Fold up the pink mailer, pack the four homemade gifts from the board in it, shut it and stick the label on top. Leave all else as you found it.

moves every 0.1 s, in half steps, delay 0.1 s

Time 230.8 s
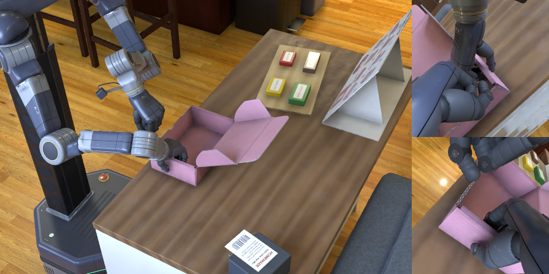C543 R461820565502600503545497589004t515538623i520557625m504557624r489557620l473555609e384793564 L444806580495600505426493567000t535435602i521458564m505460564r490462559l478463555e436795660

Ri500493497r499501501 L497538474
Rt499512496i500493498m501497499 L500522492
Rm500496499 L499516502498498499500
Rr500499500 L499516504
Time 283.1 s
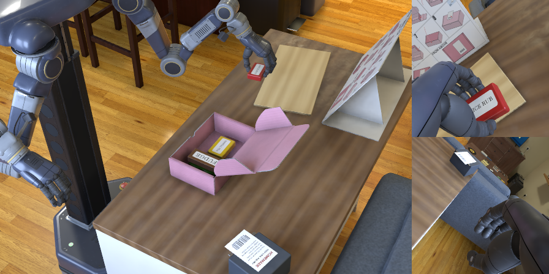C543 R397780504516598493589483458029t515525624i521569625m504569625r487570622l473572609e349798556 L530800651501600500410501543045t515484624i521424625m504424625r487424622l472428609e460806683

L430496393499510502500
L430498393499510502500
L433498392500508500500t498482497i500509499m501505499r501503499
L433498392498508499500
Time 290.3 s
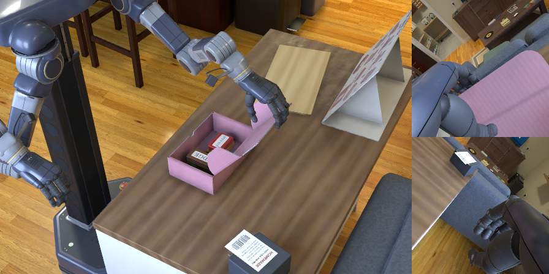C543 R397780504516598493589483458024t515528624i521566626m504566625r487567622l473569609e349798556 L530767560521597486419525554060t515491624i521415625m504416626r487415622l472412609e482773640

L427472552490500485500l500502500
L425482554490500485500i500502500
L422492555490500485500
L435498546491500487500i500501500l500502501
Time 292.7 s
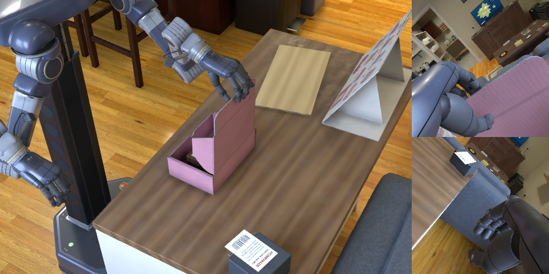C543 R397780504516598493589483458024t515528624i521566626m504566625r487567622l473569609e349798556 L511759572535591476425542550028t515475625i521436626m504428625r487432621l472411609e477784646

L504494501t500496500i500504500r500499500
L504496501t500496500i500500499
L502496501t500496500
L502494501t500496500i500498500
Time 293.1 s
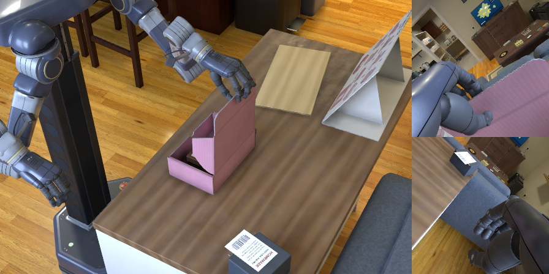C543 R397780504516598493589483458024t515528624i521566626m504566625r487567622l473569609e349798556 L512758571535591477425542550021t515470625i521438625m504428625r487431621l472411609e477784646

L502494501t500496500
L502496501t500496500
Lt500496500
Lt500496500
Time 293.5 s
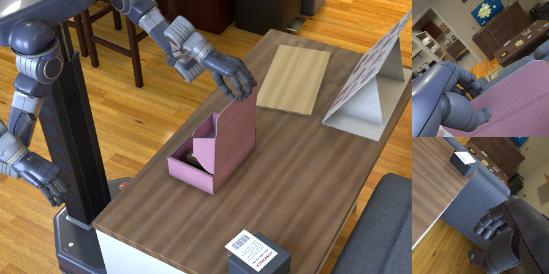C543 R397780504516598493589483458024t515528624i521566626m504566625r487567622l473569609e349798556 L513758571535591476425542550017t515465625i521437626m504428625r487431621l472411609e478783645

Lt500496500
Lt500496500
Lt500496500
Lt500496500
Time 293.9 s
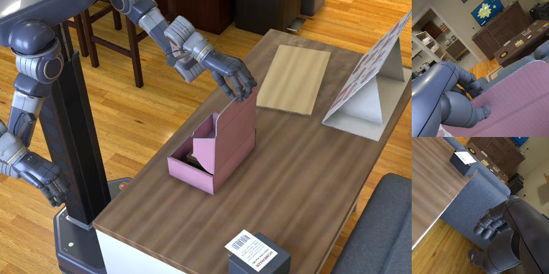C543 R397780504516598493589483458024t515528624i521566626m504566625r487567622l473569609e349798556 L513758571535591476425542550013t515461625i521437626m504428625r487431621l472411609e478783645

Lt500498499i500503499
Lt500493497i499507499m500503500
Lt501489495i499509498m500505499r500501500
Lt501489495i500508498
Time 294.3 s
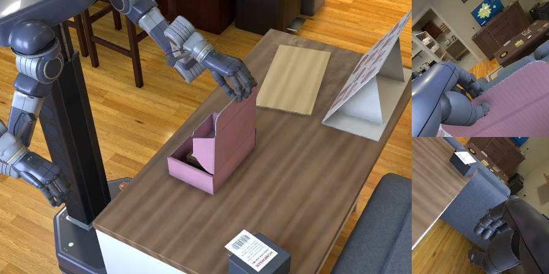C543 R397780504516598493589483458024t515528624i521566626m504566625r487567622l473569609e349798556 L513758571535591476425542550006t516456623i521440625m504429625r487431621l472411609e478783646

Lt501491496
Lt501488495i500510496m500502499r500502500
Lt501488495
hold
Li499511496r500502500
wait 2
L481504515490502485500t501487494i499512496m500501500r500502500e492528529
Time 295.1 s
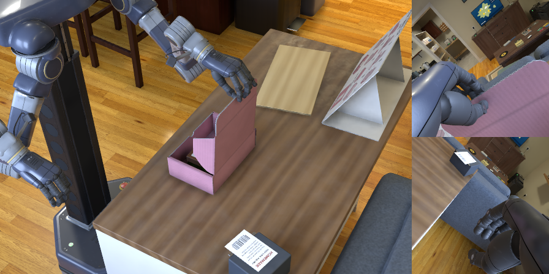C543 R397780504516598493589483458024t515528624i521566626m504566625r487567622l473569609e349798556 L513758571535591477425542550001t516453622i521440625m504434623r488435621l472411609e478783645

L465510530481502472500
L460516532478500467500t502487494i499514495m500501500r500502499
L465522528476500466500r500503499
L473526524476500466500
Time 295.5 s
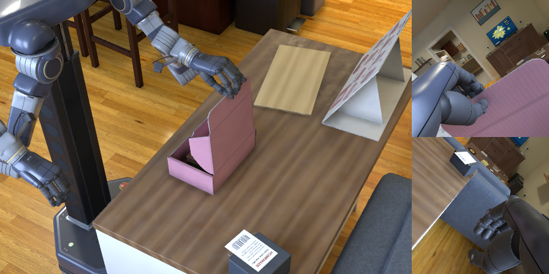C543 R396780505516598493589483458024t515528624i521566626m504566625r487567622l473569609e349798556 L507759575553577464436564543000t516452622i521439625m504435623r487435621l472411609e473793655

L478532521478500467500
L480540519478498469500
L484548518478498469500t501491496i499517494m500501500
L490554514481498470500t501489495i499515496r500503499
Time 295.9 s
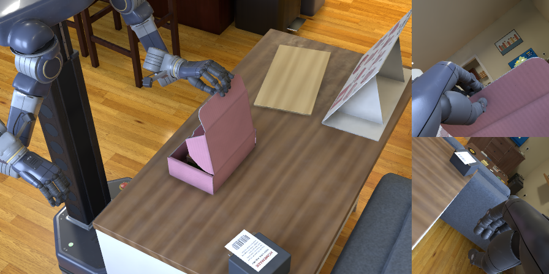C543 R396780505516598493589482458024t515528624i521566626m504566625r487567622l473569609e349798556 L500763579572549451459587527000t516449620i521437626m504434624r487434622l472411609e451809675

L495560509483498472500
L501560504482500474500
L503560503484500477500
L498556506487500480500t501493496i499518493m500503499
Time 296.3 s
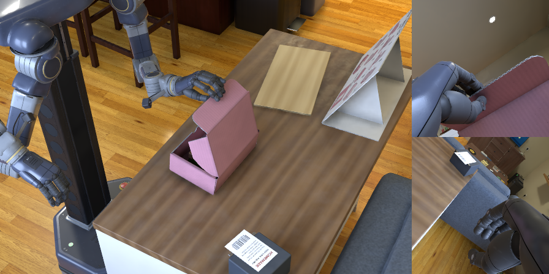C543 R396780505516598493589482458024t515528624i521566626m504566625r487567622l473569609e349798556 L498770581580528446477596515000t516447620i521435627m504433624r487433622l472411609e437812683

L479542517493500490500
L463532529t501490495i499517494r501502500
L457530534500500500500t501488494m500501500e414488524
L458532532
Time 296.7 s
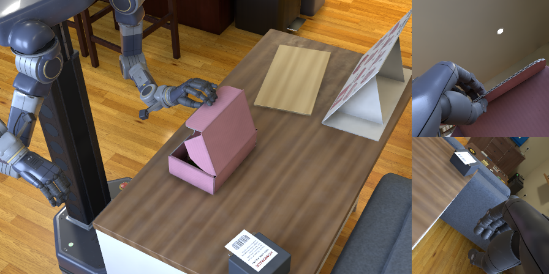C543 R397780505516598493589483458024t515528624i521566626m504566625r487567622l473569609e349798555 L492777585581518445485598510000t516450621i521436626m504435624r488435621l472411609e424812688

L460536530501500502500
L460540530
L460546530503500505500t501485493
L465548528
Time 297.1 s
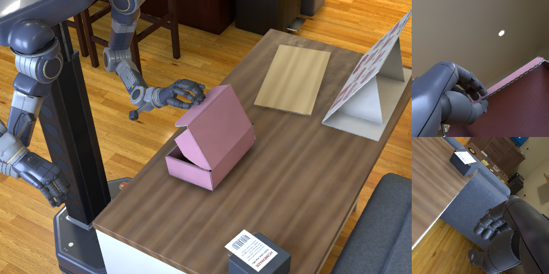C543 R396780504516598493589483458024t515528624i521566626m504566625r487567622l473569609e349797556 L482783592582517445486599509010t516453622i522429627m504427626r488431623l472411609e408808695

L479538517
L496508507501500502500t502492496m500503499r500503499
Lt500513505i500500501m500498501r499500500
Lt500511505i500504500m500502502r499504500l500503500
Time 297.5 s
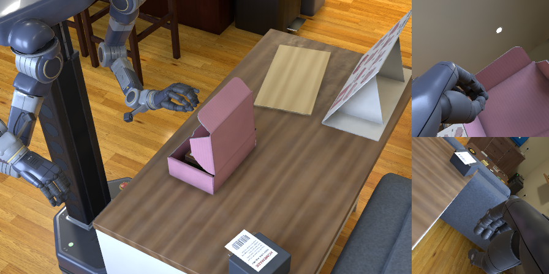C543 R397780505516598493589483458024t515528624i521566626m504566625r487567622l473569609e349798556 L479788594581520445483598511000t515446620i521440625m504436624r488437621l472411609e405806698

Li500505500l500503500
Li500506500m500504501r500504500l500502500
Li500505500m500505500r500504500l500498499
L499500502i500506500m500506500r500504500l500497498
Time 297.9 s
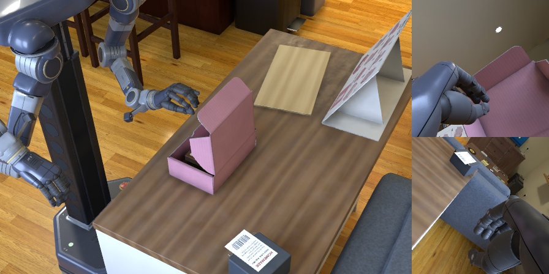C543 R397780504516598493589483458024t515528624i521566626m504566625r487567622l473569609e349797556 L479788594581521445483598511001t515457624i521445626m504438626r487441621l473417611e405806698

Lm500506500r500504500l500494498e510504503
Lm500506500r500505500l499492498
Lm500506500r500505500
L498500501t501498499i499503499m500501499l500494498
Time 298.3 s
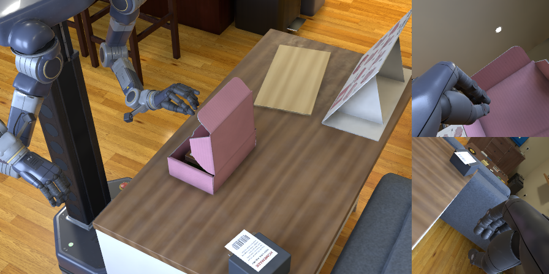C543 R397780504516598493589483458024t515528624i521566626m504566625r487567622l473569609e349798556 L479788594581521445483598511000t514458625i521448626m504445626r487446622l472413610e406807698

L498500501t501495498i499504498m500500499
hold
Le508500502
Lt501495499i500504499e523504508
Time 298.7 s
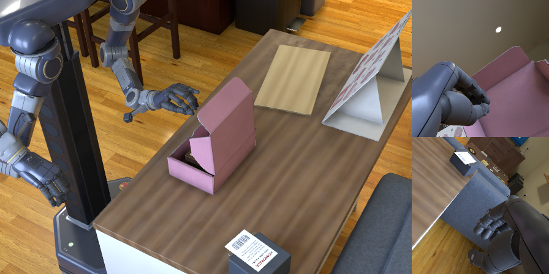C543 R397780504516598493589483458024t515528624i521566626m504566625r487567622l473569609e349797556 L479788593581521445483598511000t514457624i521448626m504446625r488449621l472412610e407807698

Le532506511
Le533508509
Le531506509
Le531504507
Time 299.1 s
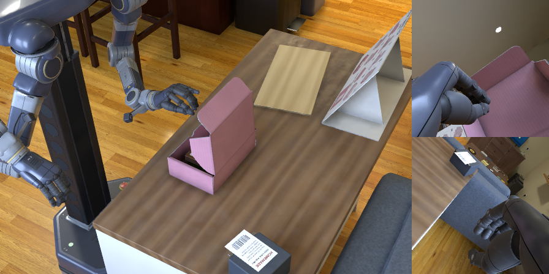C543 R397780504516598493589483458024t515528624i521566626m504566625r487567622l473569609e349798556 L479788593581521445483598511000t514457625i521448626m504446625r488449621l472412610e414808701

Le529504506
Le528504506
Li500504499e526502505
Le524502505
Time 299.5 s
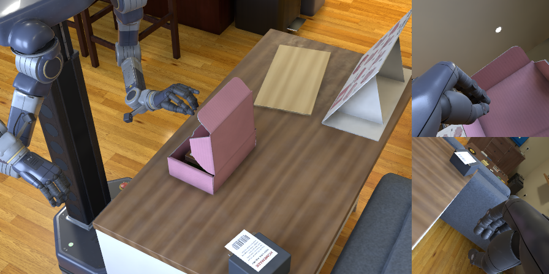C543 R397780504516598493589483458024t515528624i521566626m504566625r487567622l473569609e349798556 L479788593581521445483598511000t514457625i521448626m504446625r488449621l472412610e419809702

Le524502503
Le524502503
Lt501496499e524500503
Lt501496498e522500502
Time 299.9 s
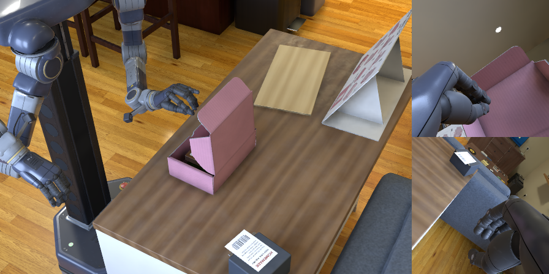C543 R397780504516598493589483458024t515528624i521566626m504566625r487567622l473569609e349797556 L479788593581521445483598511000t514457625i522448626m504446625r488449621l472412609e425809703

Li499503499e522500502
Le523500500
Lt501496499e523500500
Le523500500
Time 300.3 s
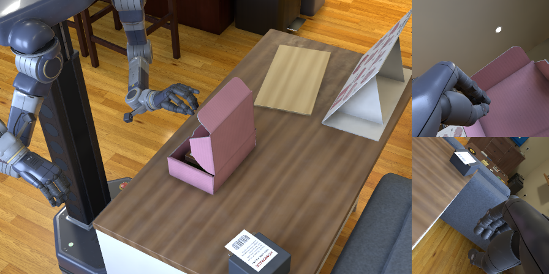C543 R397780504516598493589483458024t515528624i521566626m504566625r487567622l473569609e349797556 L479788593581521445483598511000t514458624i521449626m504446625r488449621l472412609e430809703

Le523500500
L509484498504498507500t501498499i500501499m500499500r500498501
L526452489515496521500t500508500i501490502m500492501r500495500l500502500
L529426485521498531500t500519500i501482501m500483501r499483502l500507501
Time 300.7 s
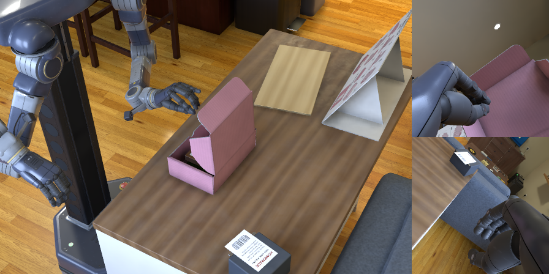C543 R397780504516598493589483458024t515528624i521566626m504566625r487567622l473569609e349798556 L482784592580530448475595516000t514460624i521449626m504444625r488448622l472412610e432810701

L515418492521500535500t501522500i502476500m500485500r500482500l502514500
L503418497523500536500i500483498m500487500r500487500l501507499
L498420499525500536500l500501498
L496426499525500536500t500502500i498498499r500494500e479488338
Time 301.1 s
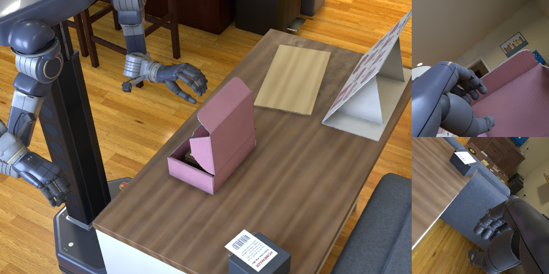C543 R397780504516598493589483458024t515528624i521566626m504566625r487567622l473569609e349798556 L484770591570555455453583529038t515480624i522427626m504428626r487431622l474425610e429812687

L504434493525502536500l499499499e484466321
L512442487524502534500e494438320
L531448479524500534500
L544456469525502536500
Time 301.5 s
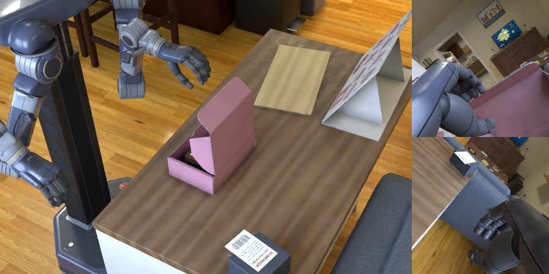C543 R397780504516598493589483458024t515528624i521566626m504566625r487567622l473569609e349798556 L487756587548582469431557544040t515481625i521426625m504426626r487426622l472423609e427800640

L559466460525502536500
L569480453523500536500
L577492449521500535500
L580498445522500533500
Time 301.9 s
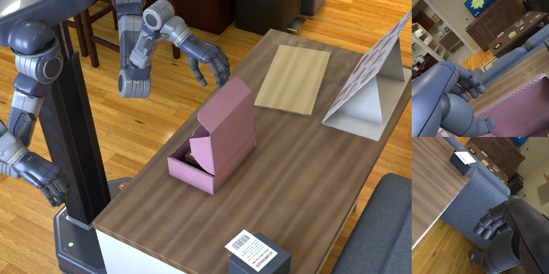C543 R397780504516598493589483458024t515528624i521566626m504566625r487567622l473569609e349798556 L501752577522597486420526553040t515481625i521426625m504426626r487425622l472423609e438776618

L554498461514500523500
L522498488
L501500502
hold
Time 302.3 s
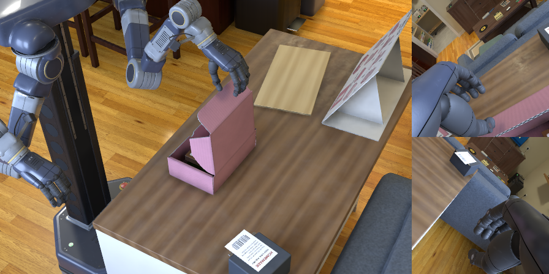C543 R397780504516598493589483458024t515528624i521566626m504566625r487567622l473569609e349798556 L507752572511599492418514555040t515481625i521426625m504425626r487425622l472423609e444768614

hold
hold
L502500501
L502502501
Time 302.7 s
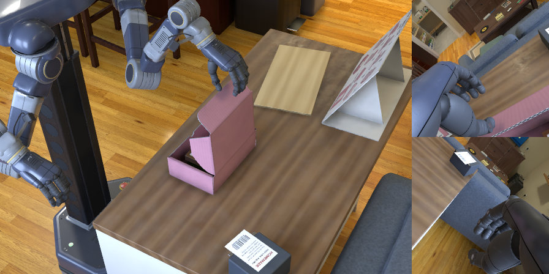C543 R397780504516598493589483458024t515528624i521566626m504566625r487567622l473569609e349798556 L507752572512599492418514555040t515481625i521426625m504425626r487425622l472423609e444768614

L501500502500498500500
hold
hold
L502522501
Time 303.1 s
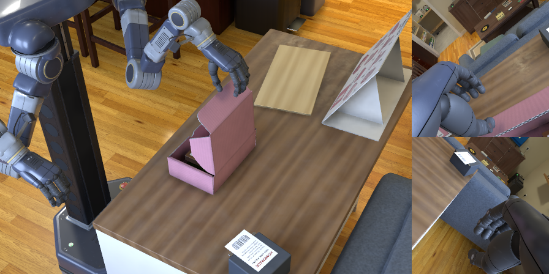C543 R397780504516598493589483458024t515528624i521566626m504566625r487567622l473569609e349798556 L508752572512599492417514554040t515481625i521426625m504425626r487425622l472423609e444768614

L504542499500502500500
L494544507e482532514
L479534515
L466528524
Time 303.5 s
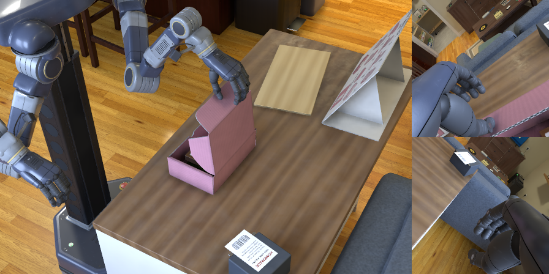C543 R397780504516598493589483458024t515528624i521566626m504566625r487567622l473569609e349797556 L507760572512599492418514555040t515481625i521426625m504425626r487425622l472423609e442773617

L463526529
L463530527
L469538522501500502500
L474542520
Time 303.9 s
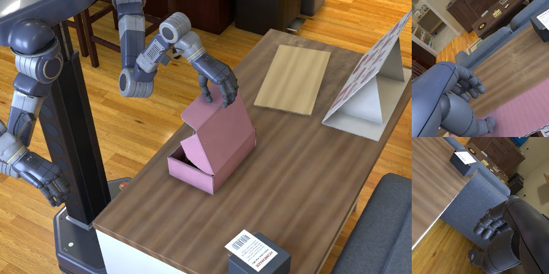C543 R396780504516598493589483458024t515528624i521566626m504566625r487567622l473569609e349797556 L499767577512599492418514555040t515481624i521426625m504425626r487425622l472423609e436781621

L476544520501500502500t500501500
L476548518t500504500
L479552515500500500500t500505500
L481554515499500496500
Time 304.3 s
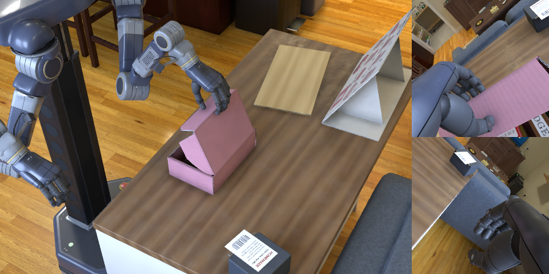C543 R397780504516598493589483458024t515528624i521566626m504566625r487567622l473569609e349797556 L494776580511599492417514555040t515479624i521424625m504424626r487425622l472423609e432789627

L476564518498500493500m500504499
L474562520491500487500t501495500i500503500m500503499l500503500
L473558522490500485500t501492500i500505500
L481540515493500490500t501491499i500506499
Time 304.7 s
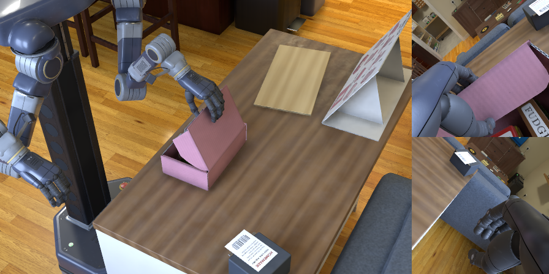C543 R397780504516598493589483458024t515528624i521566626m504566625r487567622l473569609e349798556 L490787584522596485420527553043t515479624i521421626m504421625r487423622l472425609e426803646

Lt500493499i500509499m500505499r500503499
L498512501t500494499m500506499
Lt500493499i500510499
Lt500492499i500510499
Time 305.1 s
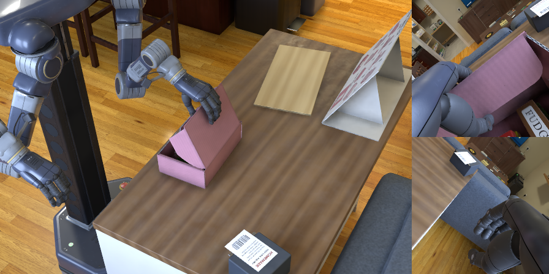C543 R397780504516598493589483458024t515528624i521566626m504566625r487567622l473569609e349797556 L489789584524596483420529553039t515476624i521422625m504423625r487424621l472426609e426805649

Li500510499m500506500
Lt500491498i500509499m500506499r501503500
Lt500492498m500505500
Lt500496499i500507500m500504500r500501500
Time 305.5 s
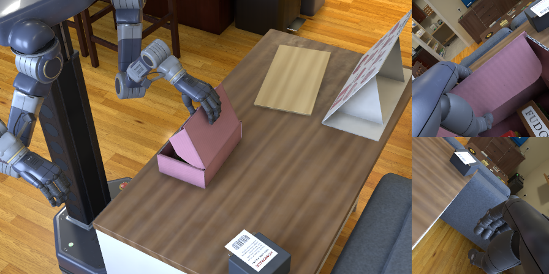C543 R397780504516598493589483458024t515528624i521566626m504566625r487567622l473569609e349797556 L489789584524596484420529553035t515474623i521423625m504424625r488425621l472426609e426805650

Lt500499500i500504500m500502500r500501500
Rt500494500i500506500m500506500r500506500l500506500 L499506502i500503500m500501500
Rt500493500i500507500m500507500r500507500l500507500 L506498500501498502500t500499500i500501500m500501500r500501500
L513488497501494502500t500500499i500499500m500499500r500499500l500499500
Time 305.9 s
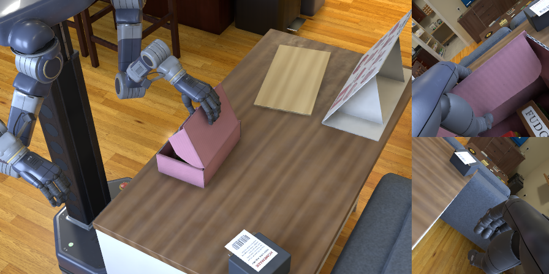C543 R397780504516598493589483458030t515525624i521570626m504570625r487570622l473572609e349797556 L489789584524596484420529553037t515475624i521423625m504423625r488425621l472426609e426805649

L514482496t500501500i500498500m500498500r500497500l500497500
L509478498500496500500t500502500i500496500m500496500r500496500l500496500
L501474502t500506501i500495500m500495500r500495500l500493500e495484474
L497472503t500513501i500491500m500491500r500492500l499489500
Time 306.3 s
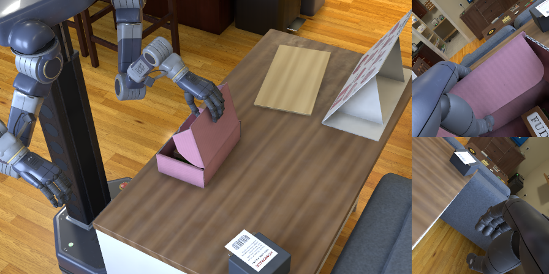C543 R397780504516598493589483458038t514521624i521573626m504573625r487574622l473576609e349797556 L491785583524596485418528550044t515479624i521419625m504420625r488421622l472422609e427802644

L497468503500500500500t500513500i500494500m501492500r500492500l500491500
L499466504t500511500i500497500m500497500r500495500l501494500
L501466502t500506499i500502500m500502500r500499500
L504466501t500499500i500503500r500502500l501501500
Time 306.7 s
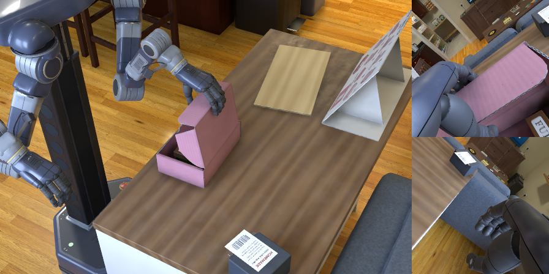C543 R397780504516598493589483458038t514521624i521573626m504573625r487574622l473576609e349797556 L491778583523596486418528550066t515494624i521412625m504413625r488413622l472411609e426799639

L502466501i500503500l499500500
L502466501t500496500m500501500l499500500
L506468500l500501500
L509468498l500501500
